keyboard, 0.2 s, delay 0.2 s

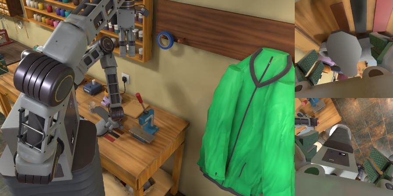R -69 346 807, 0 100 0, 12 0 -99, 112. L -207 1060 1231, -18 80 57, -61 36 -70, 112. Camera 2002, 1 57 82, 100 -2 0

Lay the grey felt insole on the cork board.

L> x51
